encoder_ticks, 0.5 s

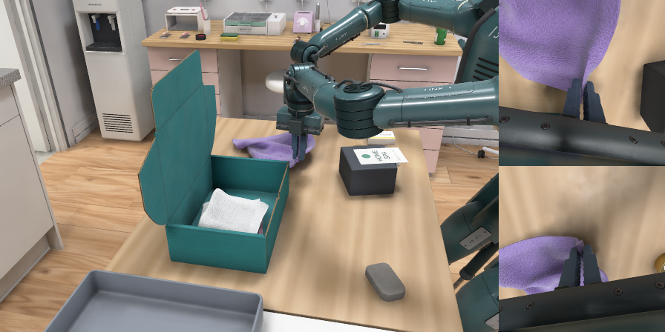R joints 93 45 -111 90 -88 71 -56, 503 -252 858, 1 0 -100, -98 -18 -1, 7. L joints 79 -2 -92 64 80 -84 -32, 489 -71 856, 1 1 -100, -99 16 -1, 7. Torso joints 381. Base. Camera 371 948 1411, 21 -84 -50, -97 -22 -3
3108,2559,786,3068,1048,2856,1406,7,2948,2020,1006,2777,2958,1088,1684,7,381,0,0,2048

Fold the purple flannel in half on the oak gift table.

3217,2566,816,3085,1120,2963,1460,8,3035,2040,1076,2799,3013,988,1723,8,381,0,0,2048
